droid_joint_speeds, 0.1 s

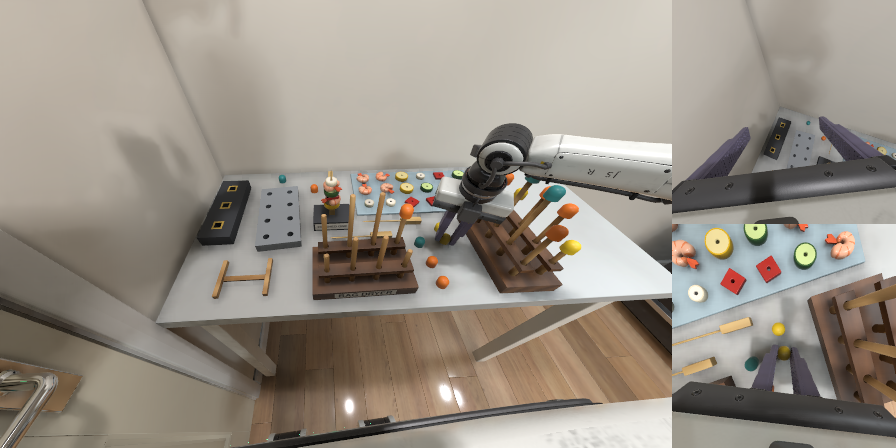R joints 97 61 -106 107 -97 78 -103, 470 -323 24, 12 -7 -99, -51 -86 0, 23. L joints 142 0 -125 37 117 -94 50, 612 155 483, 52 24 -82, 42 -91 0, 128. Torso joints 350. Camera 149 -9 458, 67 -8 -74, -11 -99 0

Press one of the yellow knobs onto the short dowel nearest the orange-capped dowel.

[0.62, 0.22, -0.16, 0.62, 0.37, 0.30, -0.05, 1.00, -0.06, -0.17, 0.01, -0.46, 0.01, -0.17, -0.24, 0.00, -0.056]
